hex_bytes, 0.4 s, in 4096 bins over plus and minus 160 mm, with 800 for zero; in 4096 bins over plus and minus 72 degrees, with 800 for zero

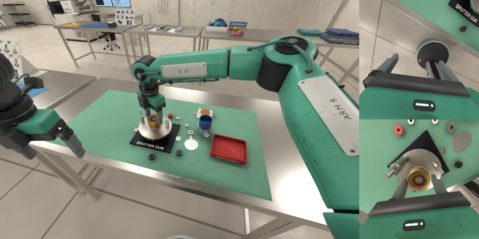R -107 395 442, 0 100 -1, 74 0 -67, 65. L -306 296 199, 0 100 0, 100 0 3, 110. Camera 502, 0 68 74, 100 0 0

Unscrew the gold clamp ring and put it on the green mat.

8008008007FE8007F7906800800800800800800000
